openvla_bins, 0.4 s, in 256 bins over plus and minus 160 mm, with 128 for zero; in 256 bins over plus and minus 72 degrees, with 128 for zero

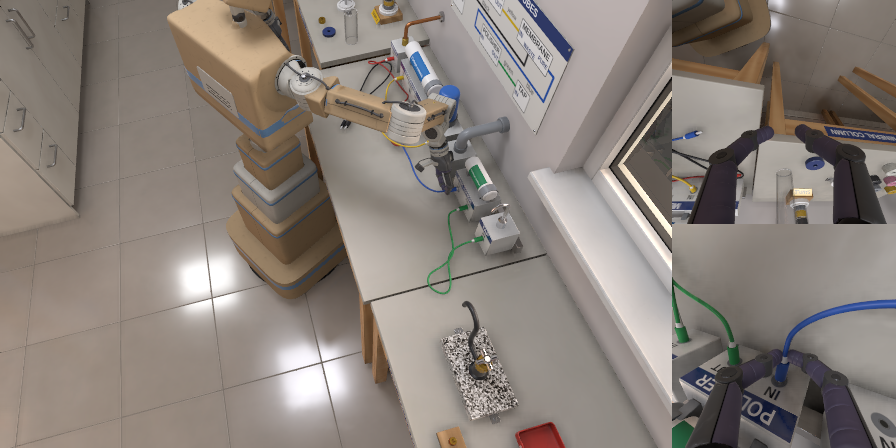R 366 -114 1546, 28 76 59, -26 -54 80, 2, tips 0 -9 145, 0 10 146. L -206 -711 1864, 31 33 89, -48 -75 45, 24, tips 0 21 146, 0 -19 146. Base. Camera 1328, -6 -52 -85

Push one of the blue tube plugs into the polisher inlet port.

135 126 127 128 128 128 0 128 128 128 128 128 128 128 128 128 128 128 128 49 128 128 128 128 128 128 128 128 128
